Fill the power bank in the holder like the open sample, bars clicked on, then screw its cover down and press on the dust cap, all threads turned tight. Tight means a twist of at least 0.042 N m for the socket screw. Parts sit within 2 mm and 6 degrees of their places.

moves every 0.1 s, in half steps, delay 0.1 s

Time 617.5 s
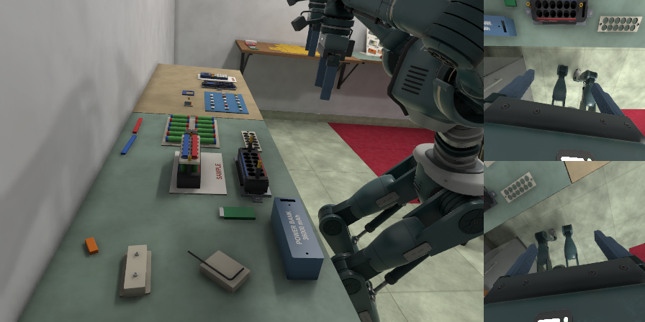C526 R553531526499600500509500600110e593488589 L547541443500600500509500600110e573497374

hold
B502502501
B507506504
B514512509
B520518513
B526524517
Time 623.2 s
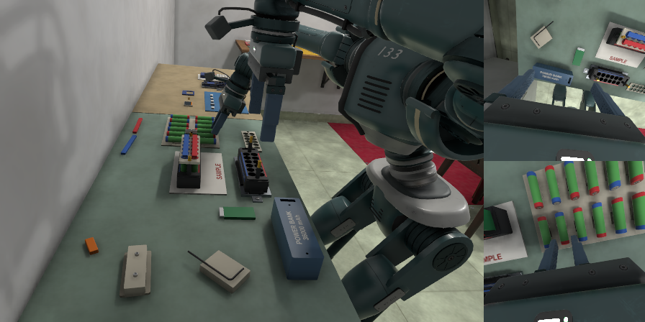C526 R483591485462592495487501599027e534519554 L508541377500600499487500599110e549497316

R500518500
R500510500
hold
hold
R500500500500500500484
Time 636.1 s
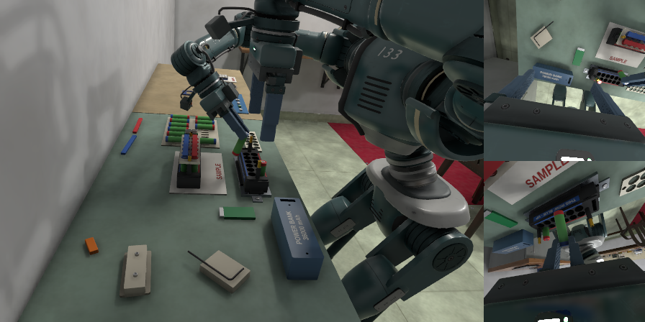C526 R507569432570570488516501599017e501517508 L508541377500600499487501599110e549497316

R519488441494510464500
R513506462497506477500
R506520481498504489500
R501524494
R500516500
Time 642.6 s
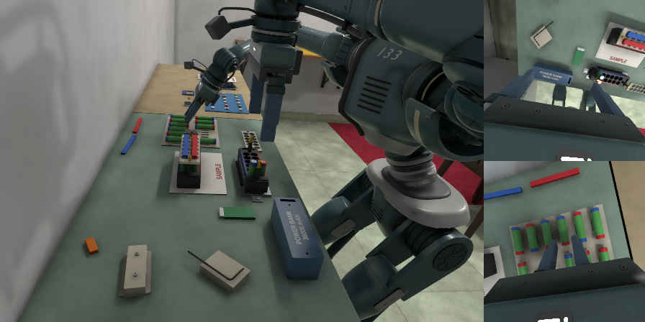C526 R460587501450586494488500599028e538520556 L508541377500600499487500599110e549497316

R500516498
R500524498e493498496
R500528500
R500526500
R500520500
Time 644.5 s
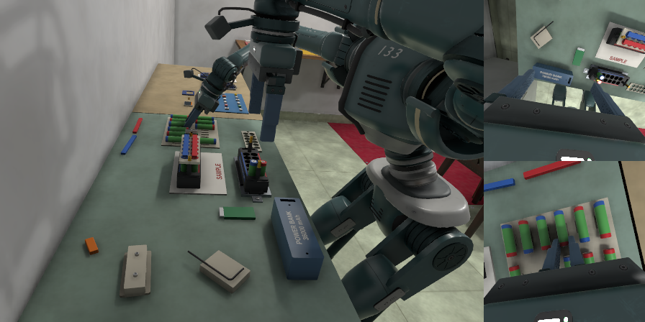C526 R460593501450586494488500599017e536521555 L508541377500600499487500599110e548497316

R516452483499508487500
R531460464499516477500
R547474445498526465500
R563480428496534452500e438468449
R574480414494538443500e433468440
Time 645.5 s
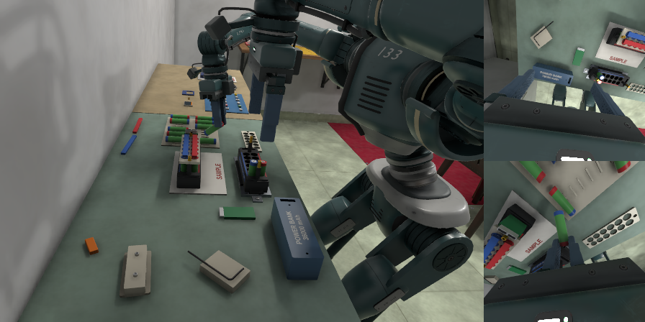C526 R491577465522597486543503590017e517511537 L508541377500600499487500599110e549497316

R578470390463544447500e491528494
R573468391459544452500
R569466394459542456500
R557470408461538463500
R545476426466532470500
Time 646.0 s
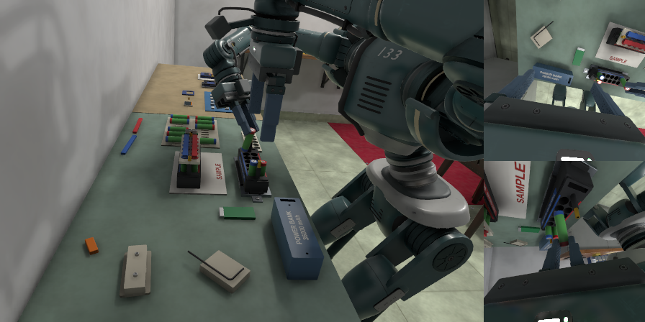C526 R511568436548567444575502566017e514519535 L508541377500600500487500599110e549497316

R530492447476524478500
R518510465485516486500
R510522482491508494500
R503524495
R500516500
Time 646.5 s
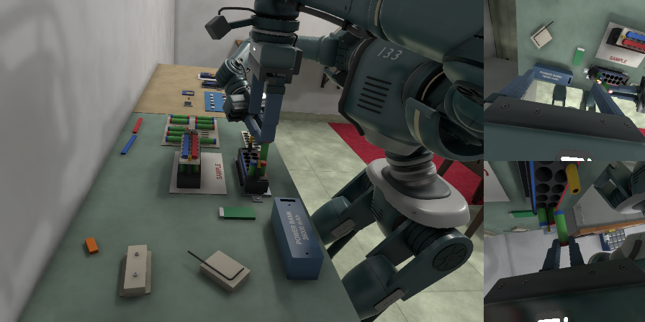C526 R518569426546550427585500553017e515528537 L508541377500600499487500599110e549497316

hold
hold
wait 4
R498502500
R497502497e495496493
R495504495498500498500e495496495
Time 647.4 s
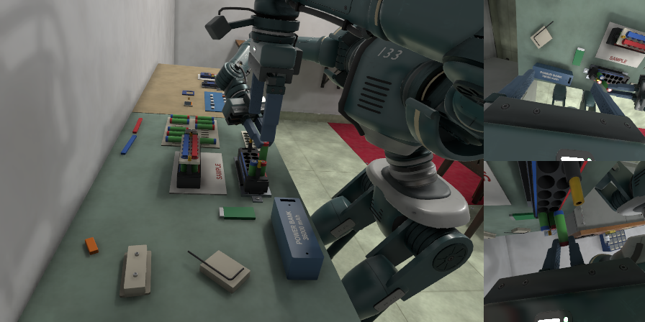C526 R517571425546550427585501553017e515529536 L508541377500600499487500599110e549497316

R493504492e495500495
R495508495e497508495
R497508497
R500512500
R500512500
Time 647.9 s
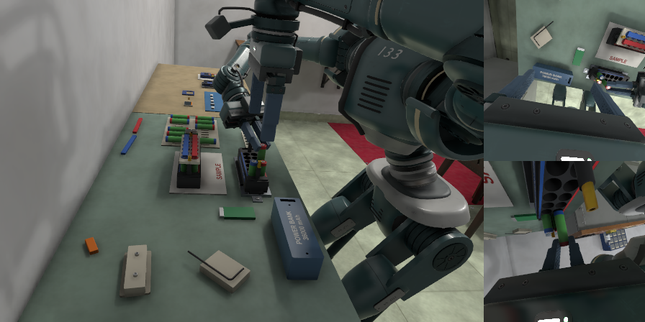C526 R516572424546549426585500553017e514529535 L508541377500600499487501599110e549497316

R500512500
R500512500
R500512500
R500512500
R500512500
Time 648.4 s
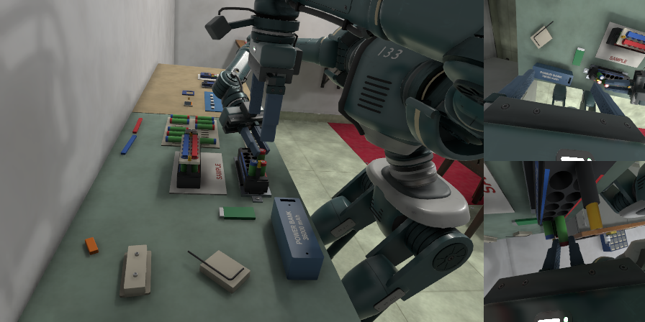C526 R516576424546549426585500553017e514531534 L508541377500600499487500599110e549497316

R500510500
R500510500
R500508500
R500506500
hold
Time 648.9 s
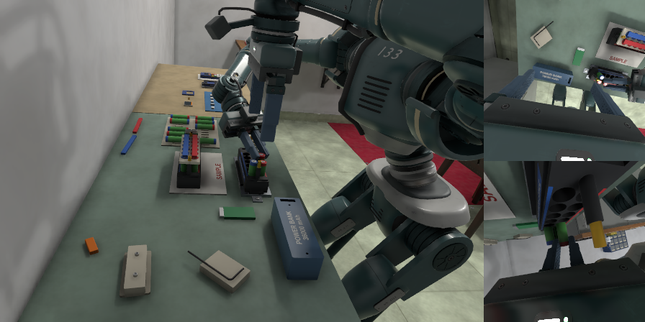C526 R516578424546549426585500553017e514533534 L508541377500600499487500599110e549497316

R500500500500500500510
R500500500500500500505
hold
hold
hold
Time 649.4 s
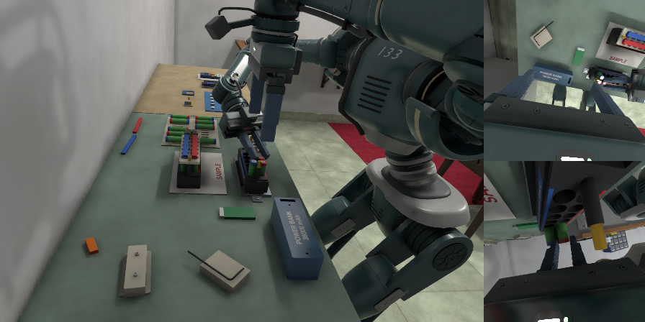C526 R516579424546549426585500553022e514533534 L508541377500600499487500599110e549497316

hold
hold
hold
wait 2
R499488504
R494476509500500502500
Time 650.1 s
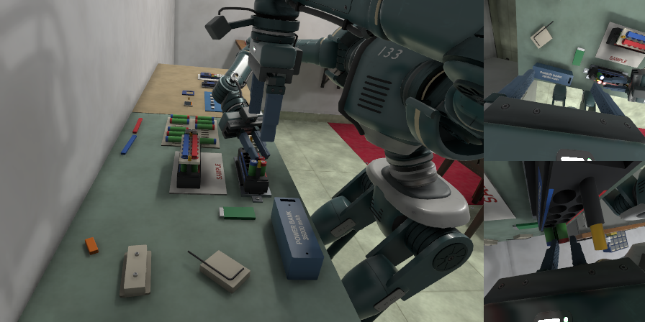C526 R516579424546549426585500553022e514533534 L508541377500600499487500599110e549497316

R488474516503498505500
R480480524508492508500
R466496542517484514500
R449512562525476524500e492460492
R432522583534468532500e489452485
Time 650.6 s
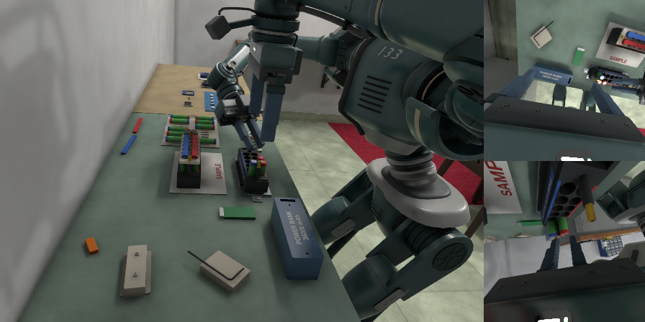C526 R511574430547557433581502558022e514528535 L508541377500600499487500599110e549497316

R423526600539462537503e489452483
R422526612539458544500
R424526622540456552500
R433526626534456557500
R440524630532454560500e539476546
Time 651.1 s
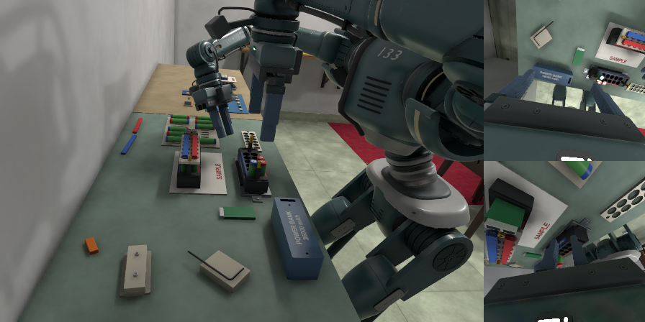C526 R492580458535590473555504584025e514516534 L508541377500600499487500599110e549497316

R454522631527454561500e559484564
R465520631521454564500e584502582
R478518628514456565500
R488514618509458561500
R496510600505464552500
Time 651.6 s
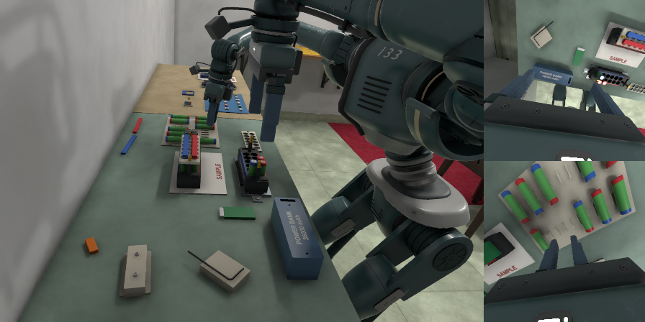C526 R480586493483598499513504599025e533516553 L508541377500600500487500599110e549497316

R499506578503472542503
R500504553504480528500
R501502533502488517500
R499502514
hold
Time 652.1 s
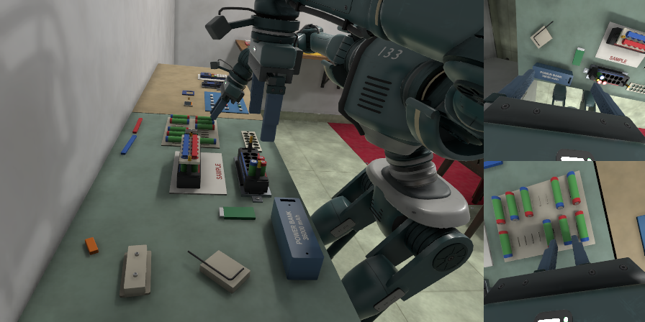C526 R479587512451587493488501599028e561525565 L508541377500600500487500599110e549497316

hold
hold
hold
R502514500502500500500
R502528500
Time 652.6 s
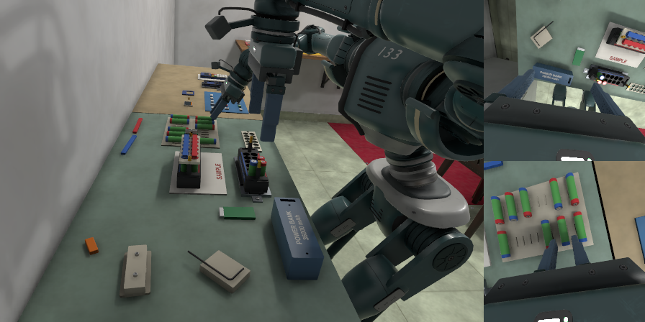C526 R479588513450586493488501599028e562525565 L508541377500600499487500599110e549497316

R500534500
R500530500500500502500
R500518500
hold
hold
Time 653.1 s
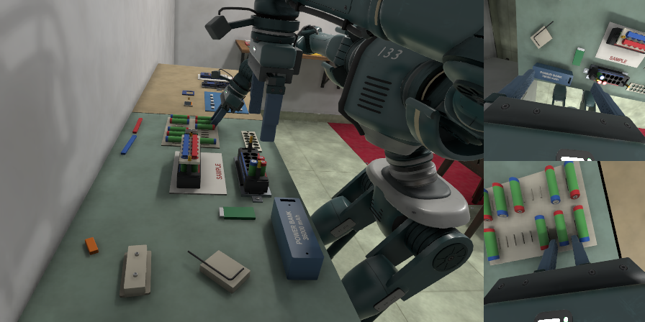C526 R479595513449586494488500599028e560525565 L508541377500600499487500599110e549497316

R500500500500500500483
hold
hold
hold
hold
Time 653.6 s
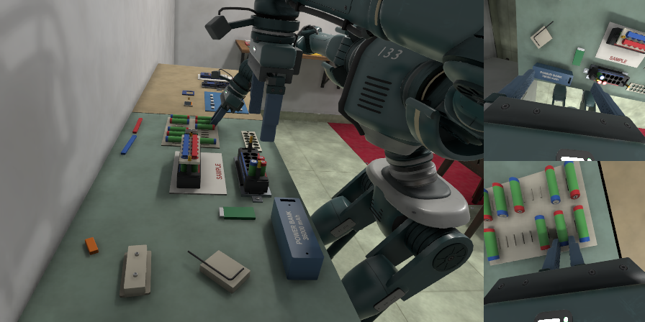C526 R479595513449586494488500599017e560525565 L508541377500600499487500599110e549497316

R500500500500500500493
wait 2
R500488500
R500474498500500498500
R505460489499502494500
R509452477501506488500
R516460456501512478500
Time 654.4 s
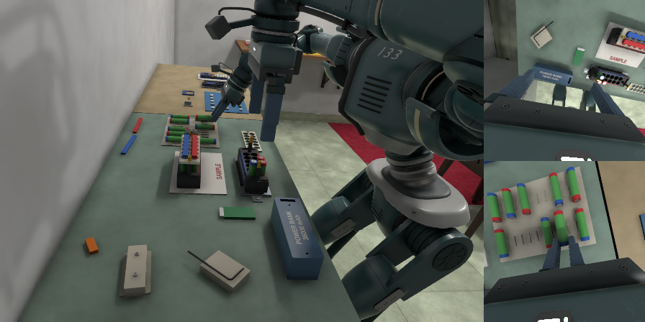C526 R480588511452588494489501599017e561525565 L508541377500600499487501599110e549497316

R523474433500518465500e414466473
R532480413498524452500e382450449
R539478398498526442500e372446431
R546478387495528439500e382456421
R546476383491530439500e400470416
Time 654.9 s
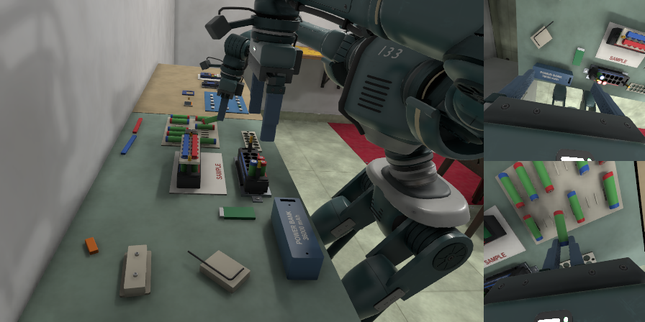C526 R488581489491600499510501600017e536515555 L508541377500600499487501599110e548497316

R545474381487530440500e417486420
R543472379482528441500e431500425
R541470378480528442500e443514434
R540468376476530443500e454522441
R540468376471530444500
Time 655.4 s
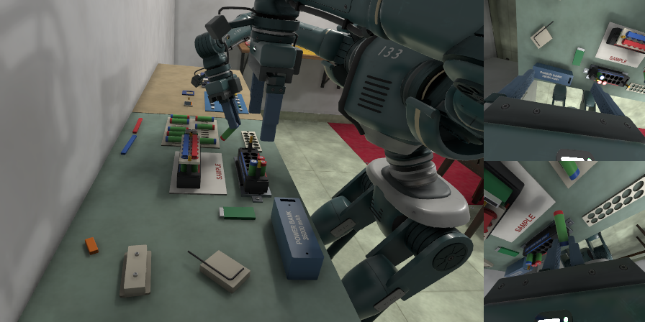C526 R501573456543588482537501593017e514512533 L508541377500600499487501599110e548497316

R535466381470530448500
R529470396474528453500
R523476413478522462500
R516492438483516474500e490530481
R509510461489512483500
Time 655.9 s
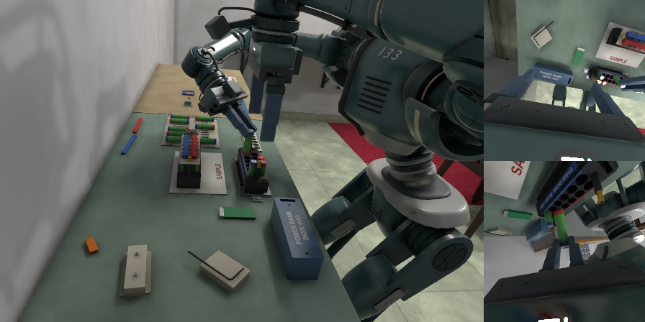C526 R509566428567557452558500582017e506522522 L508541377500600499487500599110e549497316

R504522482493506492500
R501524496
R500516500
hold
hold
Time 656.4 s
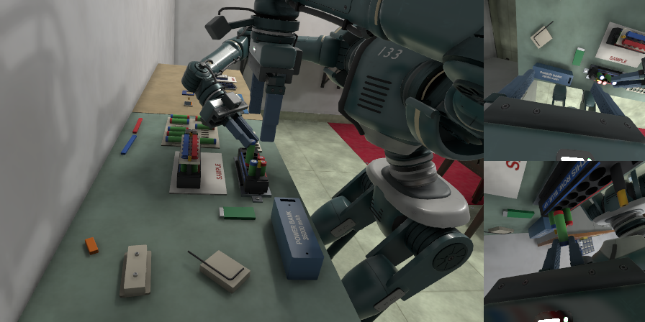C526 R510570425568551448561500579017e505527520 L508541377500600499487501599110e549497316

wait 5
R502502498498502500500
R505504495
R508504493
R505506495
R503508497
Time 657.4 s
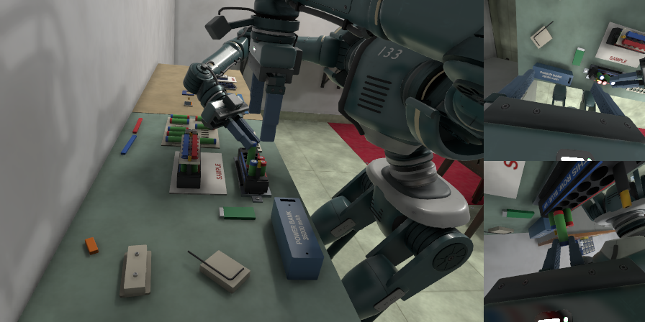C526 R511571424568551447561501579017e505528520 L508541377500600499487500599110e549497316

R502510498
R500510500
R500510500
R500512500
R500512500
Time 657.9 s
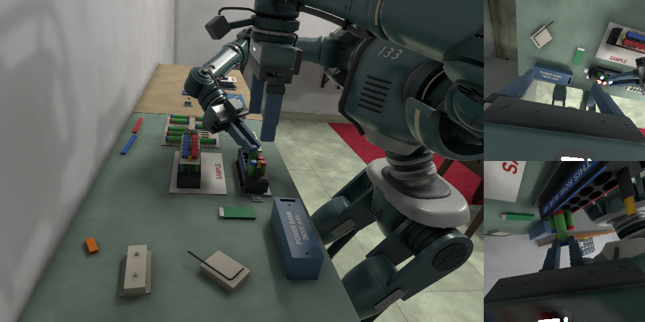C526 R511573424568551447561501579017e505529520 L508541377500600499487500599110e549497316

R500510500
R500510500
R500510500
R500510500
R500510500
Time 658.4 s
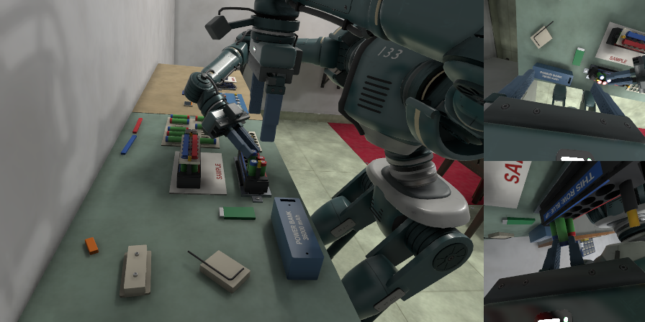C526 R511576424568551447561501579017e505531519 L508541377500600499487500599110e549497316

R500510500
R500508500
R500506500
hold
R500500500500500500510
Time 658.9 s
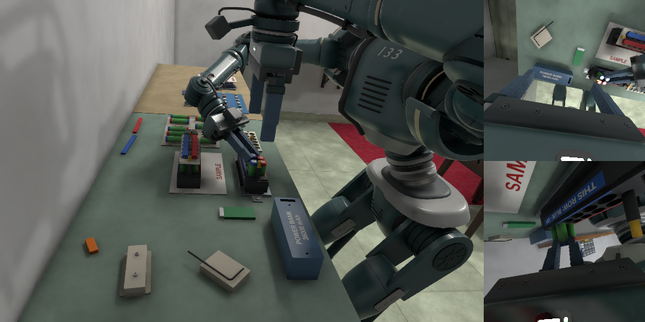C526 R511579424568551447561501579017e505532519 L508541377500600499487500599110e549497316

R500500500500500500505
hold
hold
hold
hold
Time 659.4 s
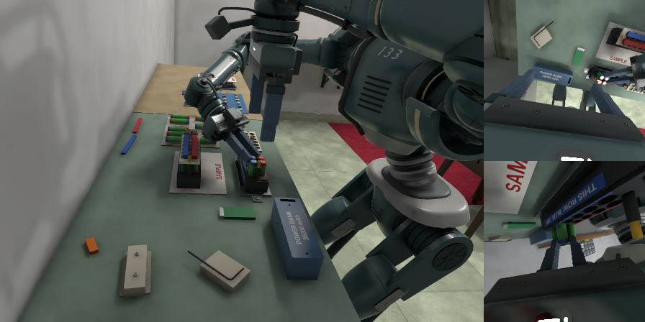C526 R511579424568551447561501579022e505532519 L508541377500600499487500599110e549497316

hold
R495488503
R492476508
R488474516503498505500e499472504
R485482523508494512500
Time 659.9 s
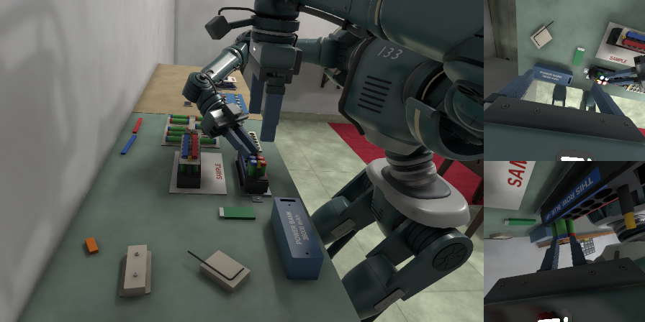C526 R510576425568551447561501579022e506531520 L508541377500600499487500599110e549497316

R474498543515486524500
R459516565521480535500
R444526588526474549500
R431528606530468560503e512446519
R423528614530464566500e519446527
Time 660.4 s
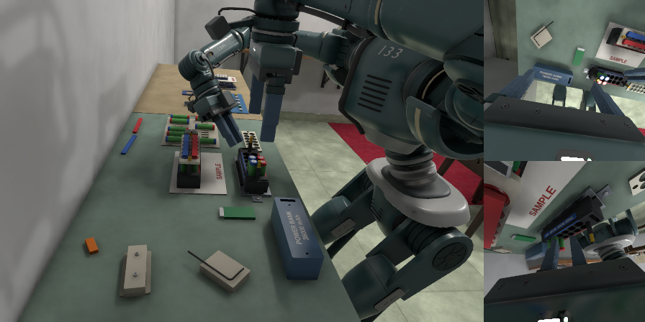C526 R499578442553579470546503589022e506520522 L508541377500600499487500599110e548497316

R417528615528464570500e527452537
R415526616522464575500
R414522612516464575500
R415520606510464574500
R419518599507466571503
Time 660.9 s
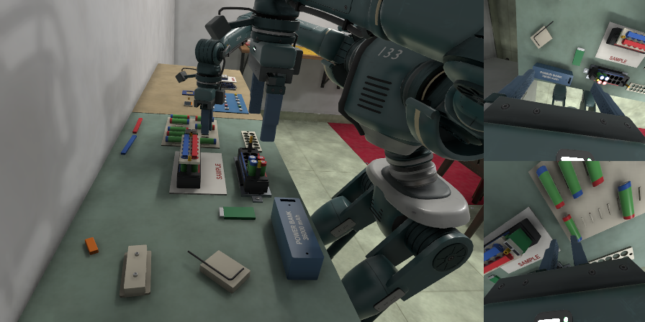C526 R476585473495600497512504599025e515510535 L508541377500600500487500599110e549497316

R433512581503472560500
R447508564502478548500
R464506543501484533500e541514536
R480504526502490521500e524508520
R491500512e510502508
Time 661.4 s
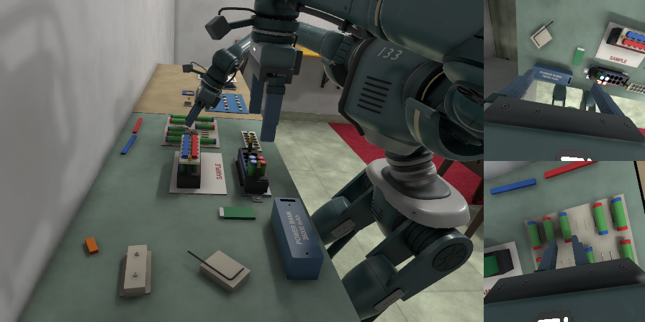C526 R462587491452588493489502599028e530515551 L508541377500600500487500599110e549497316

hold
R500502500500500500500
hold
R500500500
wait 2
R500514500
